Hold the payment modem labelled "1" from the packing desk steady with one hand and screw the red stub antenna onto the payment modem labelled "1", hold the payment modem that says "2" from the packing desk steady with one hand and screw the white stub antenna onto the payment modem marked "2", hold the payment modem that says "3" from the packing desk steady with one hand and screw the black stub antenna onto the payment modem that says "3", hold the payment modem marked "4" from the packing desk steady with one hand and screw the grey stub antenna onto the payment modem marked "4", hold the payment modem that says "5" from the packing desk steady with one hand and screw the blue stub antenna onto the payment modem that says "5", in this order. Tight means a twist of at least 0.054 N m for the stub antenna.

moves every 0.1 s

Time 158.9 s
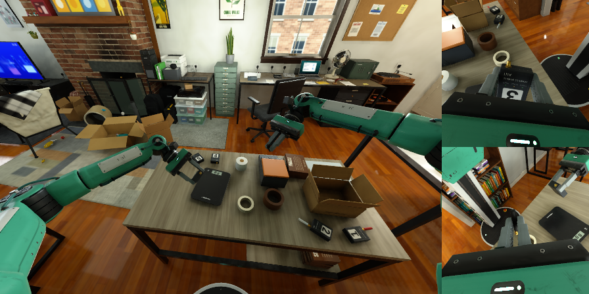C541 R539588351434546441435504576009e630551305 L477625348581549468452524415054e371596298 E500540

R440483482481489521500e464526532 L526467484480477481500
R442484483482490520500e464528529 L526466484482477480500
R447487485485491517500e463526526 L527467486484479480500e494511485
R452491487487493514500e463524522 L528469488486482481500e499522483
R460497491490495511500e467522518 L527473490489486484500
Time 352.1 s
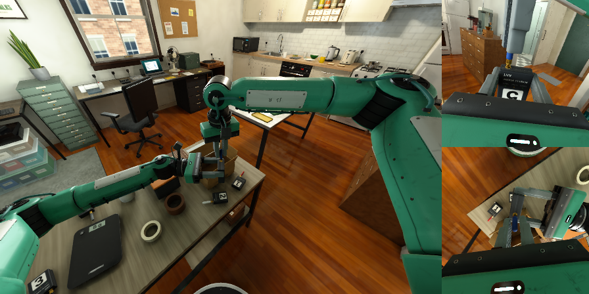C541 R499589344502600499407501464016e590533325 L502601341600500500500500400055e369602291 E500540

R501500499499440500500
R501499499499447500500e499510503
R501499498499469500500
hold
hold
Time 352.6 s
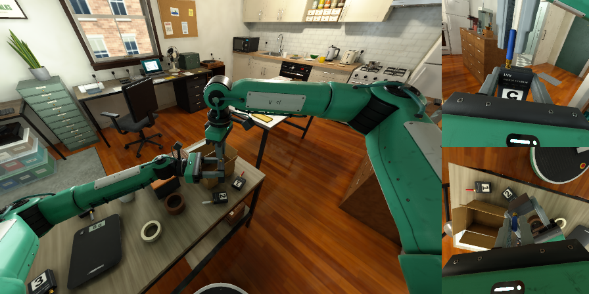C541 R499589344502600499463500407016e590537326 L502601341600500500500500400055e369602291 E500540

hold
hold
hold
R500500500
hold
hold
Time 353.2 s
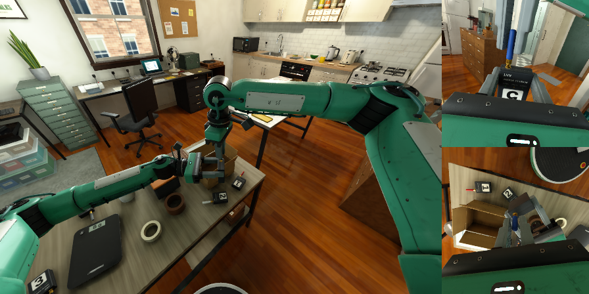C541 R499590344502600499463500407016e589537326 L502601341600500500500500400055e369602291 E500540

hold
R501499499500500500497
hold
R501499499500500500497
hold
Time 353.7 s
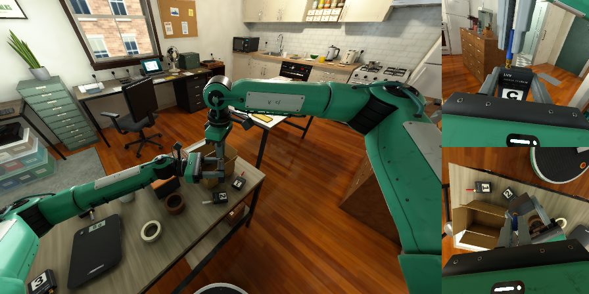C541 R499590344502600499463500407010e589537326 L502601341600500500500500400055e369602291 E500540

R501499499500500500497
hold
R501499499501507500500
R501499498501530500500
R501499498501550500500e500492498
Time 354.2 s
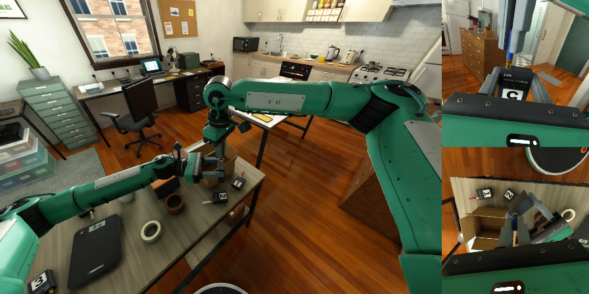C541 R499590344502600499438500422009e590536325 L502601341600500500500500400055e369602291 E500540

R501499499502558500500
R501499499502560499500e498487497
R501499498501561499500
R501499498501561500500
R501500499502560500500e498487496
